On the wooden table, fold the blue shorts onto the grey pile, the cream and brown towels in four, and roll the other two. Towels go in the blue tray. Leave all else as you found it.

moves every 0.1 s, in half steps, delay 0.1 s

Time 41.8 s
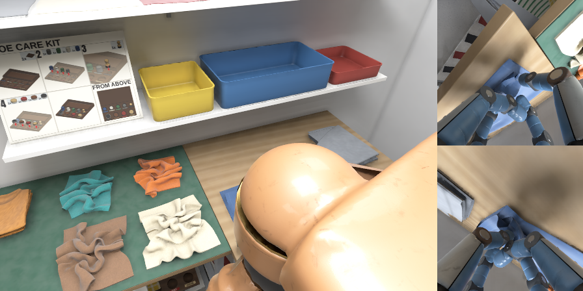C539 R619721451476572565406500465000t500496675i480500642m498515679r458500679e735646381 L535721392477577560407499464046t500536678i480500642m500471677r473500679e476693284

Lm500489502
Lm500491501
hold
Rt500492504m502499498
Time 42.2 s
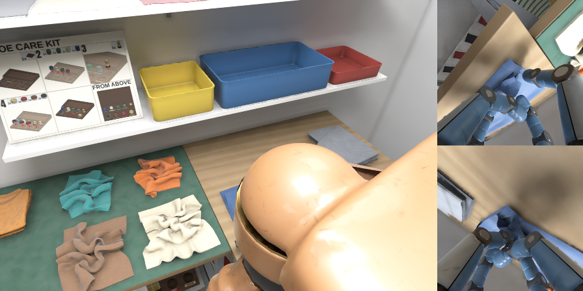C539 R619721451476572565406500465000t500496675i480500642m498515679r458500679e735646381 L535721392477577560407499464064t500542679i480500642m500459679r473500679e476693284

Rt500490501m502507501
Rt500490501m501507501
Rt500490500m500507500
Rt500489500m500507500
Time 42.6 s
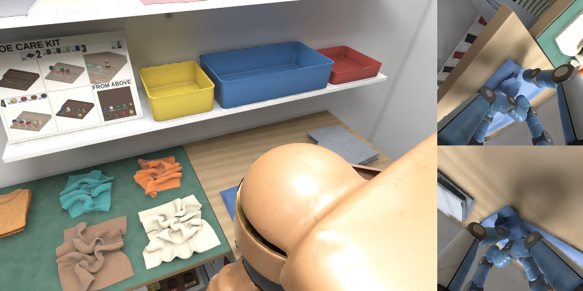C539 R619721451476572565406500465015t500486677i480500642m500520680r458500679e735646381 L535721392477577560407499464065t500542679i480500642m500458679r473500679e476693284

Rt500489500m500507500
Rt500489500m500507500
Rt500486501m500507500
Rt500484502m500507499
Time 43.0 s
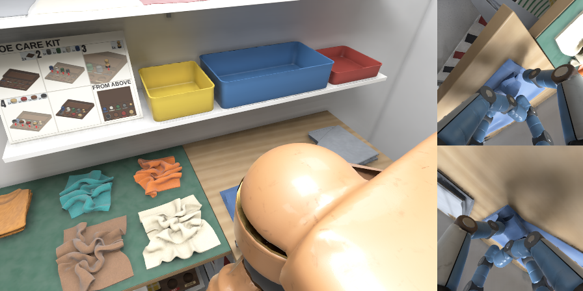C539 R619721451476572565406500465036t500472677i480500642m500528679r458500679e735646381 L535721392477577560407499464065t500542679i480500642m500458679r473500679e476693284

Rm500507499
Rm500508500
Rm500510501
hold
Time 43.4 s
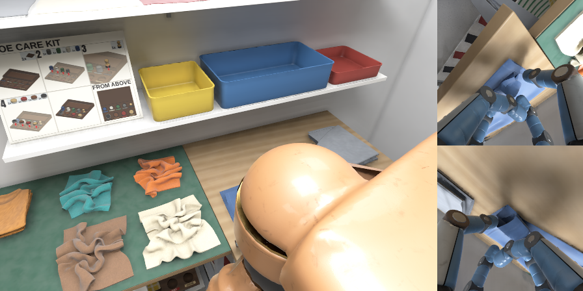C539 R619721451476572565406500465058t500458679i480500642m500536678r458500679e735646381 L535721392477577560407499464065t500542679i480500642m500458679r473500679e476693284

hold
R502482490 L502484490
R504464482e514466514 L504466482
R506458477e518446530 L506464480
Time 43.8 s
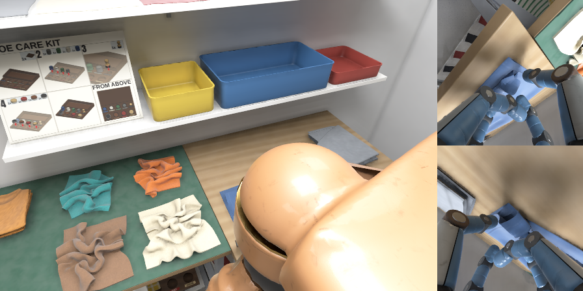C539 R620718450476572565406500465064t500458679i480500642m500542679r458500679e735646381 L536719391477577560407499464065t500542679i480500642m500458679r473500679e476693284

R506462480e514456520 L504480487
R503478489 L501494496
hold
R499498499
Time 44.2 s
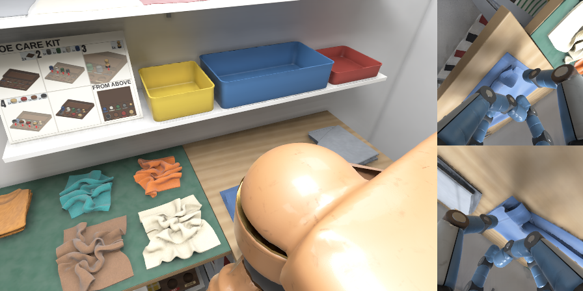C539 R621712447476572565406500465064t500458679i480500642m500542679r458500679e738637385 L536715389477577560407500464065t500542679i480500642m500458679r473500679e476693284

hold
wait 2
R499494496 L500496497
R499484496e500486500 L500486497e499486501
R499472499e500470500 L499472499e497470500
